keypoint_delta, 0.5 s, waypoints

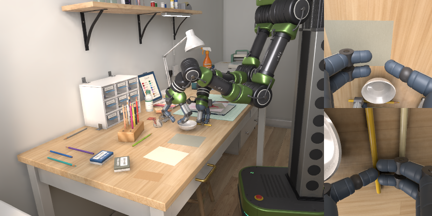R 175 446 1185, 4 100 7, 48 -8 87, 0, tips 0 -9 128, 12 7 130, -12 7 131. L 41 370 1028, 0 100 0, -86 0 51, 17, tips 0 18 129, 12 -16 131, -12 -16 131. Base. Camera 1188, -2 28 96, 100 6 0

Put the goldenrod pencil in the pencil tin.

R501479503t500512491i500490493m500487492 L500500500504500498496500502t500500501i500500500m500500500 B500500500
